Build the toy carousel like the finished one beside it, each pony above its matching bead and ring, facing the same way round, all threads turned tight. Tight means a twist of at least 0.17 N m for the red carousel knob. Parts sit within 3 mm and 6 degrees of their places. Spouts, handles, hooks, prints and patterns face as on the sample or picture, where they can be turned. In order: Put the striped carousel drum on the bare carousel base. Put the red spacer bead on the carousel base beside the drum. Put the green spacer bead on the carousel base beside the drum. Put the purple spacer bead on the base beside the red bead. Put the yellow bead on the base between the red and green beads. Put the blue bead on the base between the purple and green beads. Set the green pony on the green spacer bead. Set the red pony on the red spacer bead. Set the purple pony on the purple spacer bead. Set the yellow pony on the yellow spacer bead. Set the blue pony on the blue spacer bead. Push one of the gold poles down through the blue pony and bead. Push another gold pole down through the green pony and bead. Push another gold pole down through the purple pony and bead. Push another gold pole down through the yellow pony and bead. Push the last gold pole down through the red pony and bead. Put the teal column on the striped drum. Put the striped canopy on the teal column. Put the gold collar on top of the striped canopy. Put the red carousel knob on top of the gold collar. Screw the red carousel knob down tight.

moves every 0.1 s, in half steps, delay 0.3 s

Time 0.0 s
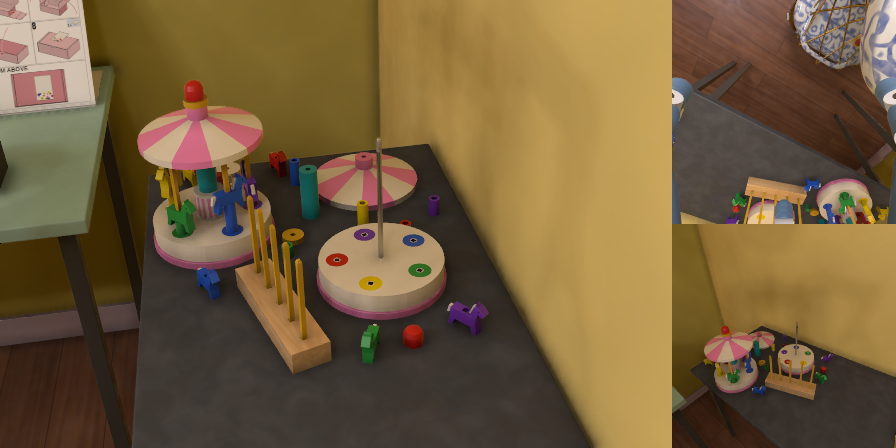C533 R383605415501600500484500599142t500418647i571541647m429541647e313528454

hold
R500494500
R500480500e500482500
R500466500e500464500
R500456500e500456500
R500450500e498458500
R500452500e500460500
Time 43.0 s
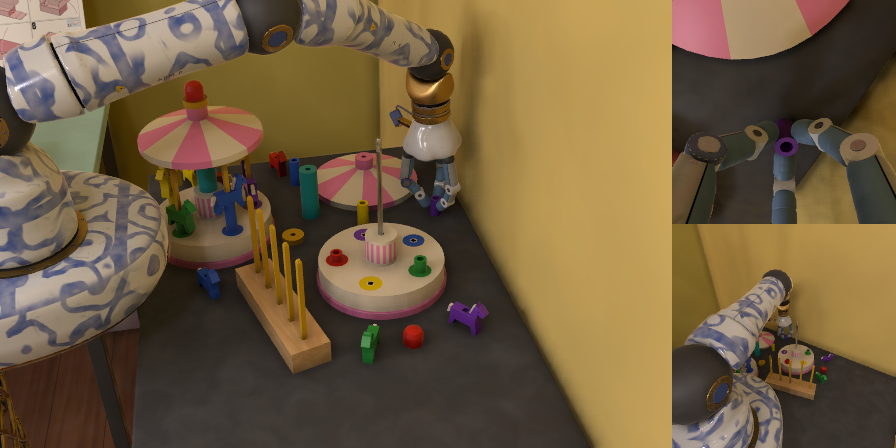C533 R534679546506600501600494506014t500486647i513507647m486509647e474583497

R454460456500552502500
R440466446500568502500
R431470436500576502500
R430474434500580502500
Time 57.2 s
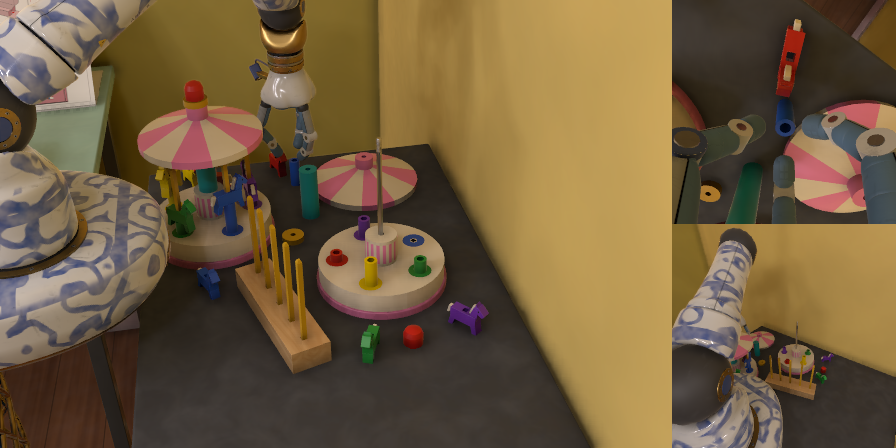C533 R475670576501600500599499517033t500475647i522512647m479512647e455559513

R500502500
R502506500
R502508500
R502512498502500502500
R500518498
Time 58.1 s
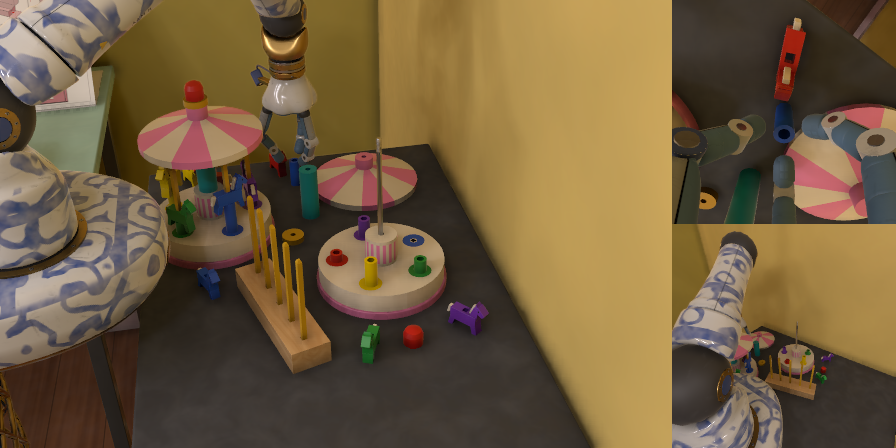C533 R476674576500600501599500517033t500475647i522512647m479512647e456562514

R500502500t500505500i495497500m504497500
Rt500505500i495497500m504497500
Rt500505500i494497500m504498500
Rt500505500i494497500m505498500
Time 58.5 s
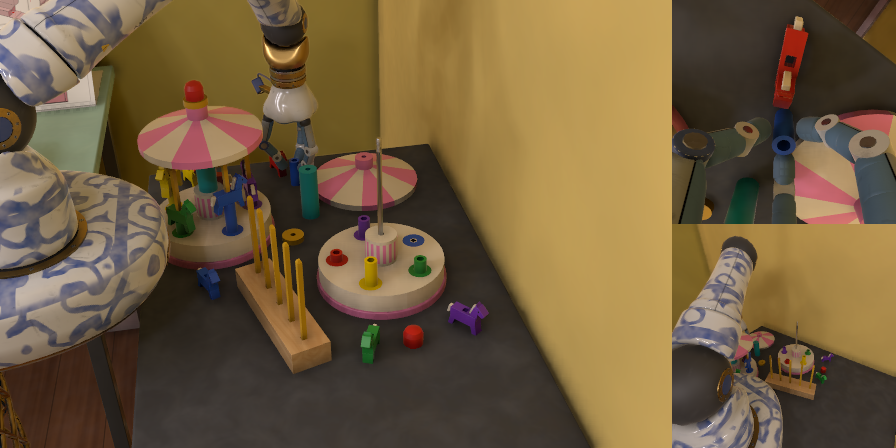C533 R476676576500600501599500517022t500481647i516509647m483510647e457563514

Rt500502499i496498498m503499499
R500496500t500503498i495497496m505497497
R503484496
R507468493
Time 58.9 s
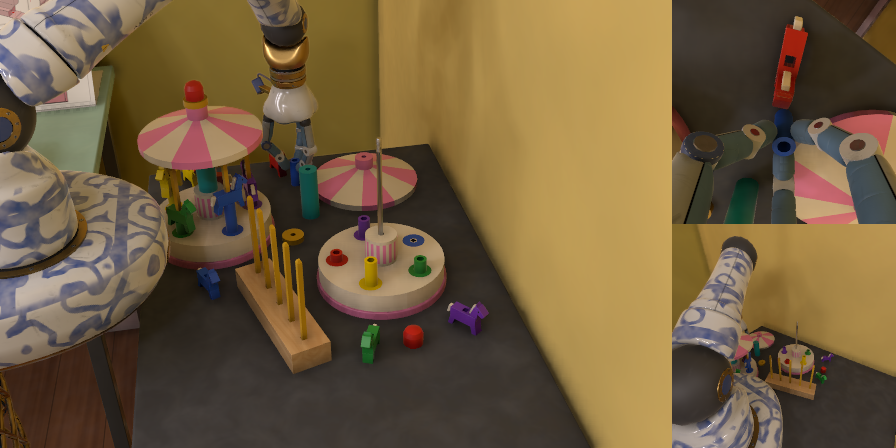C533 R476676576500600501599500517015t500485647i513507648m486508647e457563514

R521456483500502500500m504498498
R535452469
R552458456
R564470443498502500500
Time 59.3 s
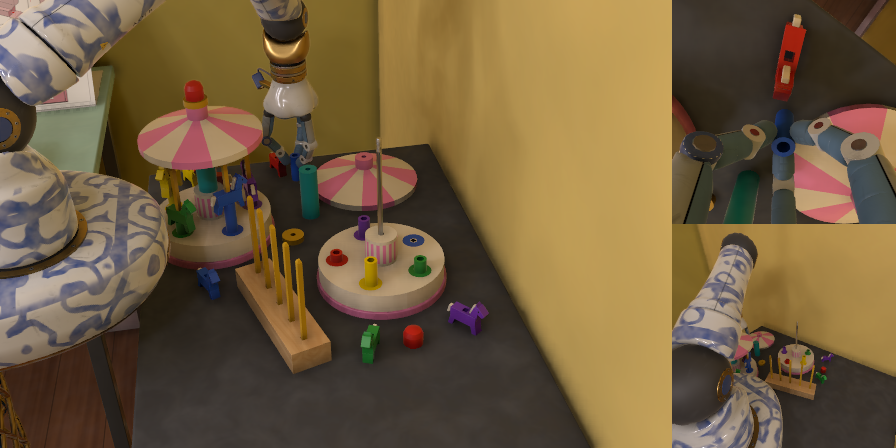C533 R477671575500600501599500517014t500485647i513507647m486507646e457559511

R572482433
R575488427500502500500e529494444
R571492422500504500500e530496442
R568494418
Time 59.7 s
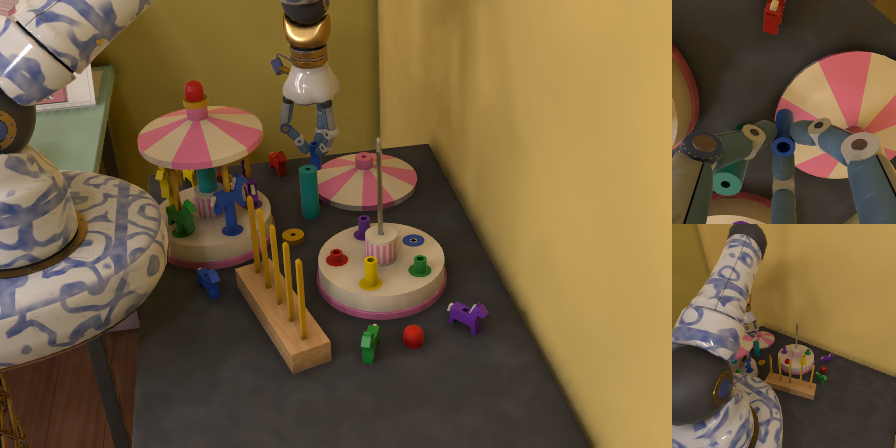C533 R489663564500600501599500515014t500485647i513507647m486507646e461555501

R562496417500502498500
R559494412498504498500
R553494409
R549494409500502500500
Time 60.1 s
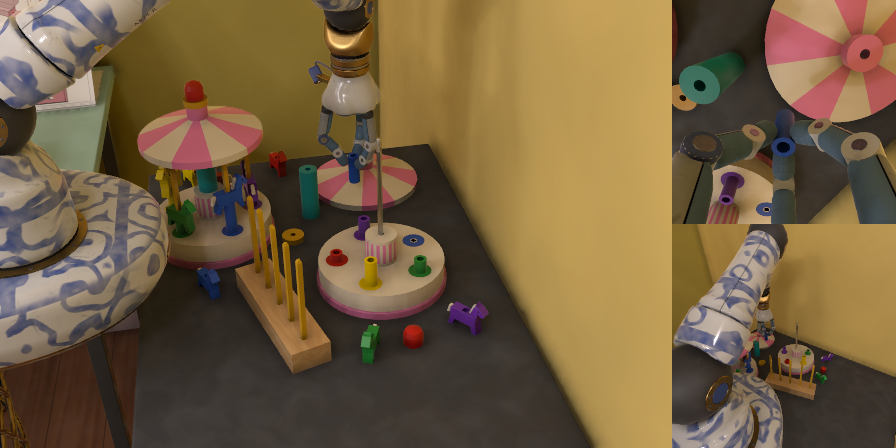C533 R505662546501600501599499513014t500485647i513507647m486507646e466553489

R543496412500502500500
R537498419e508498449
R529498436498502500500e507502457
R519498455e502500472
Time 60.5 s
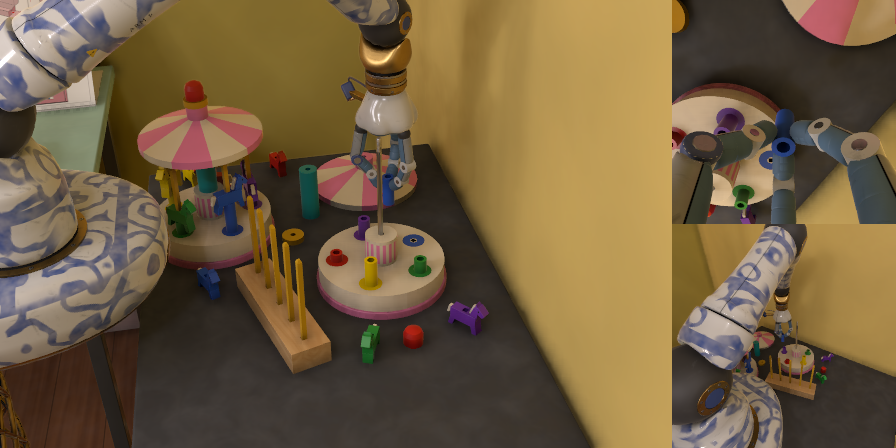C533 R516661526501600501599499511014t500485647i513507647m486507646e468552477

R510500475
hold
R500500500t500504498i496497498
hold
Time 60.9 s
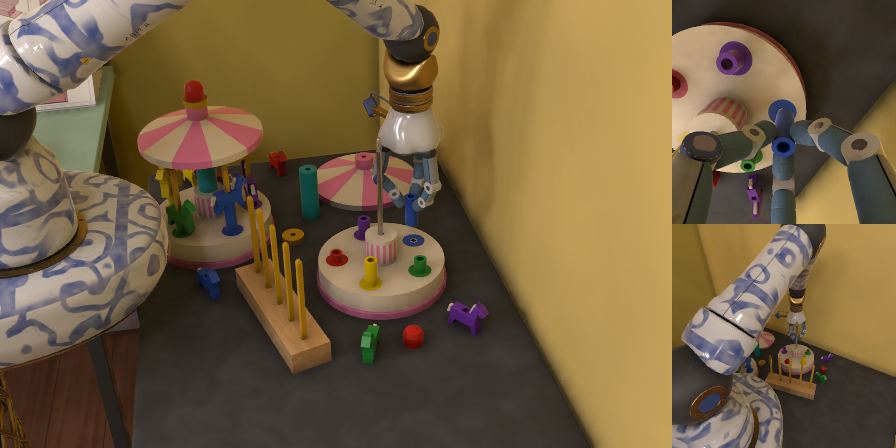C533 R522660513501600500599499510014t500485647i513507647m486507646e470552470

hold
R500506502
R500514502500500502500
R500522502497500504500
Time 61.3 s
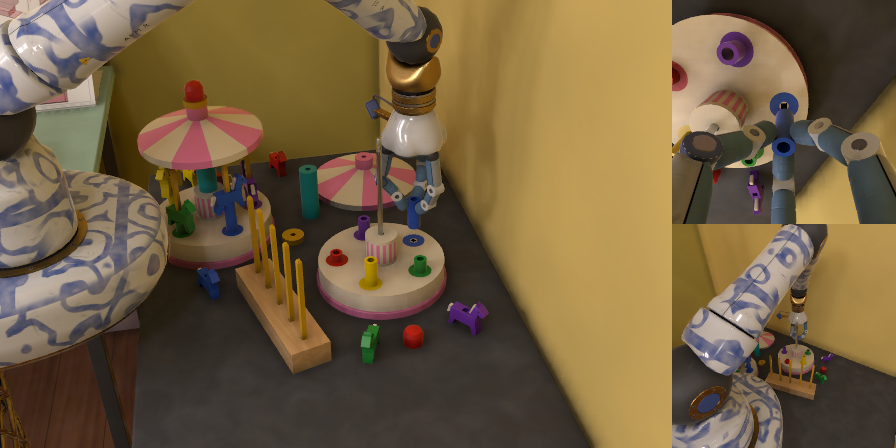C533 R522660512501600500599499510014t500485646i513507647m486508646e470552470

R500524502
R500520502498500502500
R500514500
hold
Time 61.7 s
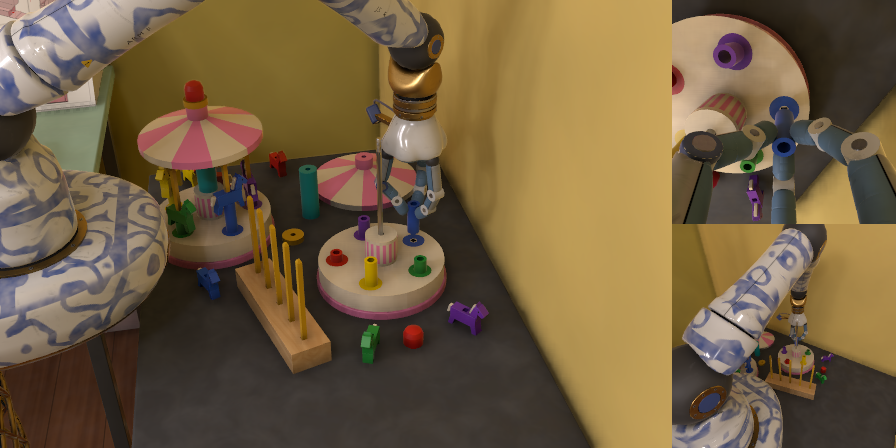C533 R522664513500600499599501510014t500485646i513507647m486508646e471555472

R500502500t500502499i497498499m503498499
Rt500501500i499499500m501499500
Rt500499500i501500500m499500500
Rt500499500i501501500m499501500
